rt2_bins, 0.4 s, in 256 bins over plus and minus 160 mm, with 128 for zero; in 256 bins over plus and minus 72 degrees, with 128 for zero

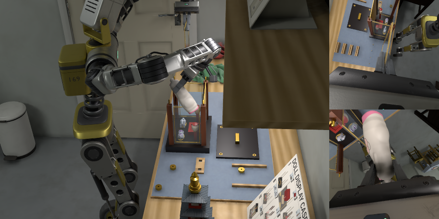R 343 -201 347, -60 12 -79, -42 -89 19, 44. L 431 228 414, -12 -52 -84, -98 22 1, 3. Base. Camera 217 -1663 1186, 4 84 -54, 99 -8 -6

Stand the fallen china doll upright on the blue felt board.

0 139 115 124 137 136 102 171 128 128 128 128 128 128 255 128 128 128
